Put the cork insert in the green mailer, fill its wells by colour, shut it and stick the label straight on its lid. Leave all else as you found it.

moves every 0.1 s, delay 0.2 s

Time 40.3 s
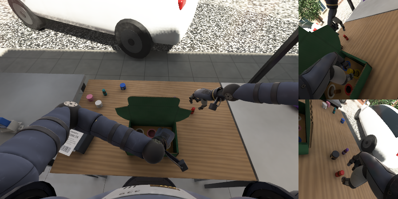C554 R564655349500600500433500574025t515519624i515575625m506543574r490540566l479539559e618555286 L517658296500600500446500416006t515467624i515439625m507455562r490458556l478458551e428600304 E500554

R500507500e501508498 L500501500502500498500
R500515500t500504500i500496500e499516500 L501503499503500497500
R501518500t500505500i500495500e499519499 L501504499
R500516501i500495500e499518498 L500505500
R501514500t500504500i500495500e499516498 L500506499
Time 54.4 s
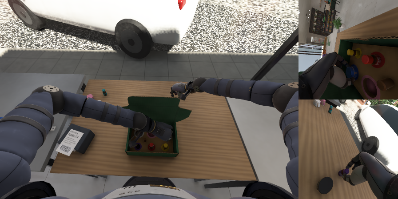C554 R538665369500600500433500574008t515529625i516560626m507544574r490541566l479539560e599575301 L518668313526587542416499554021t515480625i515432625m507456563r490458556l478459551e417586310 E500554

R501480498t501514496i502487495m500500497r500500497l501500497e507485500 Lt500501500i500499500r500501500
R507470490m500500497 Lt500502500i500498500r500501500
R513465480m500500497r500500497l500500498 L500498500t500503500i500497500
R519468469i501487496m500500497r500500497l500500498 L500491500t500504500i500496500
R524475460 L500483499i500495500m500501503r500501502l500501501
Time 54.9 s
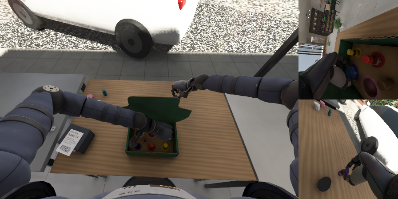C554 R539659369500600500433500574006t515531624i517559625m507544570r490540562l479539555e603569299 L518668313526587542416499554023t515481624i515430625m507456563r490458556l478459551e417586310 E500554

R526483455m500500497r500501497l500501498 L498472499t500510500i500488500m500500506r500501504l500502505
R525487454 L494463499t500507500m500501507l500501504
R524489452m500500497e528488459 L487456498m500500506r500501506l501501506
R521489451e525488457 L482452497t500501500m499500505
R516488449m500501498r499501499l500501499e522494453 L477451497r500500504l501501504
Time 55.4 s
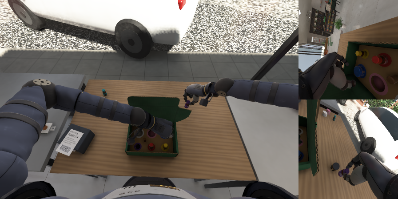C554 R552645346500600501433499574006t515531624i516559626m507544565r490541557l479540552e621561280 L517656313526587542416498554038t514491625i515418625m507456569r490459560l478460554e413578311 E500554

R510488448e517495455 L473452497499499500500r500500502l500500502
R498490449e512496463 L470454498i500499500m500500501r500500502
R484494453 L468456500500499501500
R468500463 L465459502500498501500
R455504474 L463460505499497500500
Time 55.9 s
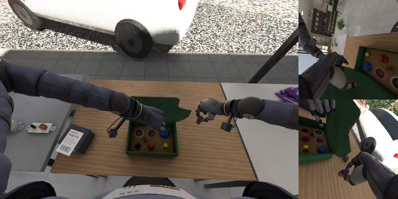C554 R558638318500600501433499574007t515531624i516559626m507545563r490542556l478541551e632557256 L503629312526587542416499554041t514492625i515416625m506457574r490460565l478461559e398556309 E500554

R448506483 L461463509499496500500
R447507489 L460465512500495500500
R446506491 L460469517500493500500
R446504492e461529552 L459473522500491500500e471499462
R446501492 L458480527500490500500e478501466
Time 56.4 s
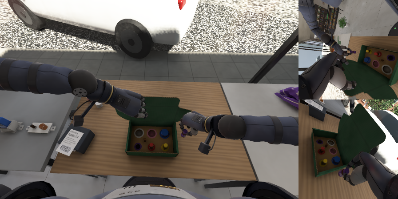C554 R535640305500600500433500574007t515531624i516559626m507545563r490542556l478541551e626567270 L483607315523587544412499548041t514492625i515415625m506457574r490460566l478461559e379538292 E500554

R446500493 L459489532500489500500
R446500492 L460499535500488500500
R447501492500499500500e443524532 L461508536500488500500
R448506492e442522525 L463518534500489500500
R451514492e446524516 L466527531500490501500
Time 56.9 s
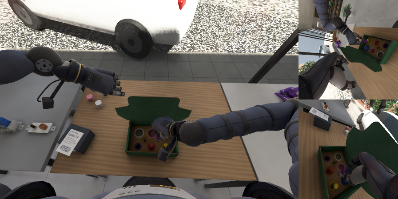C554 R505641301500600500433500574007t515531624i516559626m507545563r490542556l478541551e601583295 L461599331515587548405500530041t514492625i515415625m506457574r490460566l478461559e367541275 E500554

R465525494500500500500e462524504 L468533528500492501500
R481533496e480521495 L469536525500493500500
R493530498 L471538522501493500500
R499522500 L471539521501493501500
R501511500 L469539521501493500500
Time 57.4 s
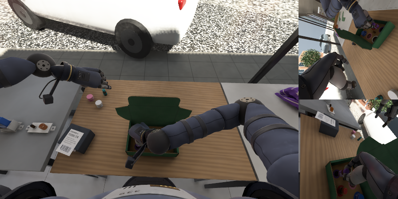C554 R483652297500600500433501574007t515531624i516559626m507545563r490542556l478541551e578595302 L442614348506587549401500513041t514492625i515415625m506457574r490460566l478461559e366547273 E500554

R501504500 L467537522500493500500
R500500500 L466535523500492500500e505514509
L465533524501491500500
L464532524501491500500
L465532524500491500500
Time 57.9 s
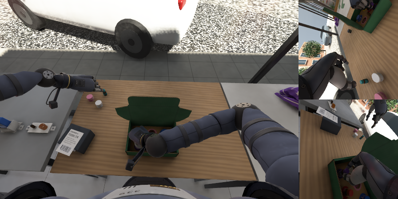C554 R482658297500600500433500574007t515531624i516559626m507545563r490542556l478541551e577598300 L424635360500587549400500499041t514492625i515415625m506457574r490460566l478461559e367557277 E500554

L466533523500490500500
L469533521501491501500
L478529515501494501500e511528506
L489522508500497500500e509524501
L496512502500498500500
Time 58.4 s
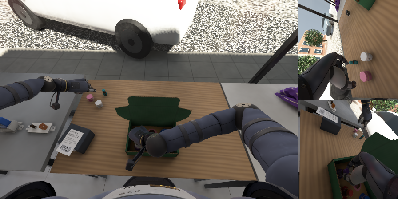C554 R482658298500600500433500574007t515531624i516559626m507545563r490542556l478541551e577598300 L404653374491587549402500482041t514492625i515415625m506457574r490460566l478461559e372570282 E500554

L499503500
hold
hold
R500502501501500501500 L500507501
R500503502501500502500 L500514501t500497500i500504500
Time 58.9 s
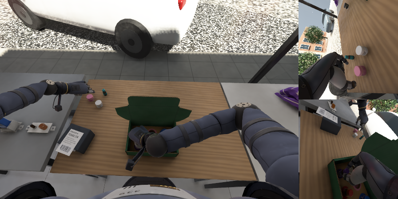C554 R482658298500600500433500574007t515531624i516559626m507545563r490542556l478541551e577598300 L401659376489587549402500479041t514492625i515415625m506457574r490460566l478461559e375576283 E500554

R501504501 L501517500t500496500i500505500e507516500
R501505500 L500516500i500505500e507515500
R500506500 L500514500t500497500i500505500
R499507500 L500511500t500497500i500505500
R500508500 L501506500t500497500i500505500
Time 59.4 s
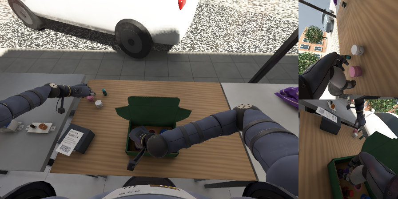C554 R482659298498600501433498574007t515531624i516559626m507545563r490542556l478541551e578599299 L401666376489587549402500479035t515489625i515420625m506457574r490460566l478461559e378582283 E500554

R501507499 L500502499t500496500i500505500
R501504500 Lt500496500i500505500
R500501500 Lt500496500i500505500
Lt500495500i500505500
Lt500495500i500506500
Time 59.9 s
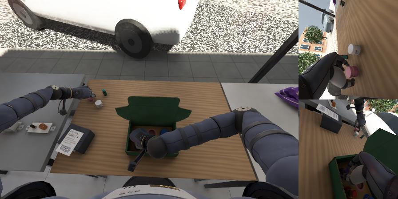C554 R482663298498600501433498574007t515531624i516559626m507545563r490542556l478541551e578601298 L401669376489587549402500479027t514484625i515427625m506457574r490460566l478461559e379584284 E500554

R500500500 Lt500499500i500501500
Lt501495499i501505499
Rt502510498i502490497r500501499 L500498500t501490498i501510497m500500497r500500498l501500498
Rt500503499i500497499r500501500 L500490500t501486497i501514496r500500497
Rt500499500i500501500r500499500 L500480500m500500497l501499497
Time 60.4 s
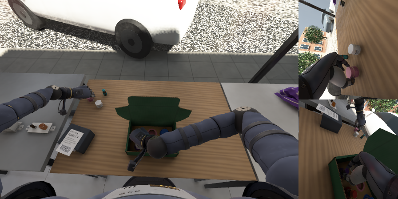C554 R482663298498600501433498574007t515531624i516559626m507545563r490542556l478541551e578601298 L401669376489587549402500479023t515481625i515430626m506457574r490460566l478461559e379584284 E500554

Rt500498500i500502500r500499500 L502467501i502513497m500500497r500500497
R500498499t500497500i500503500 L506458503m500500497r500500497l501500498e487472497
R500491500t500496500i499504500 L520462508m500500497r500500497l500500498e494475504
R501483500i499505500m500499503r500499502l500499501e500491506 L535473513e504482513
R502472501t500490500i500512500r500499506l500499503e501486509 L546484510m500500497r500499497l500500498e508486517
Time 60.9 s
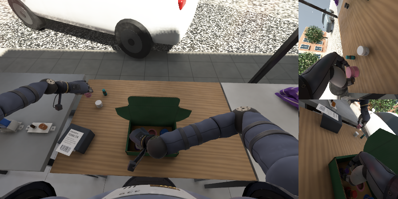C554 R482663298498600501433498574010t516528624i516562626m507545563r490541556l478541551e578601298 L402656377489587549402500478021t515480624i515431625m506457569r490460562l479460556e374576282 E500554

R501463503500501501500t500483500i500518500m500499507l501498506e501484511 L549491500e506486514
R502454505500502501500t500486500e501480512 L541493480m500500497r500499497l500499498e497480503
R503449505500503501500i500509499m499500506r500500502l500500503e502477513 L529491463
R504452505501503501500m499500505r500500502l500500503e502478511 L517490457
R504459507501504501500r500500502l500500502e503482509 L511492459m500499499r500499499l500499499e489474488
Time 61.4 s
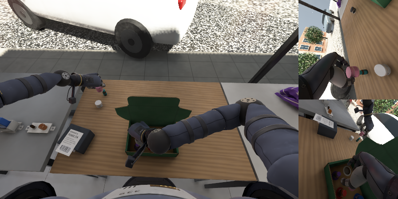C555 R483646299497600501434497575035t515512625i515580626m507544569r490540562l479539556e579593302 L424647376489587549402500479021t515480624i515431625m506457565r490459558l479460553e375566287 E500554

R505463509500504502500r500500502e504481508 L508494462e490481486
R507466510500504502500r500500502l500500501 L508496465e487495479
R508468510500504502500 L508495467m500499499r499499499l500500499
R508468510500505502500 L507495467
R512463513501507503500 L510494461
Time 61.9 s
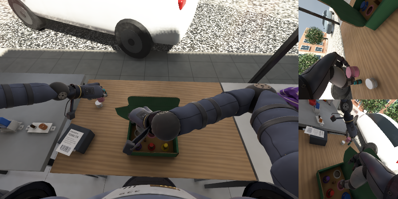C554 R486623304494600502440494580039t515510624i515583625m506544574r490540565l478539559e581582307 L431643355489586549402500479021t515480624i515431625m506456563r490458556l478458551e368554279 E500554

R517457519501510504500l501500500 L515493454
R524458524501512506500e526475495 L521493452
R530463526501514507500e532479489 L527494454
R535472528502515507500e535488482 L535496460
R537480530502516508500e536493477 L542498467
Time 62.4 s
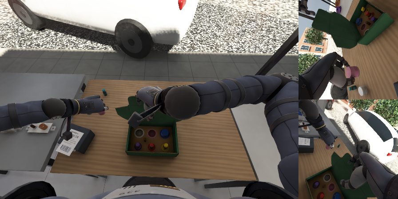C554 R494602313487599505454489588039t515510624i515583625m506544574r490540566l479539559e590571307 L438639332489587549402500479022t515480624i515431625m506455563r490458556l478458551e362561263 E500554

R538489530502517508500 L547500476
R539497528501517508500 L550502484
R538503526502517509500 L553505490
R537507524502517508500 L554507493e538535545
R535510521502517508500 L553510497e544534542
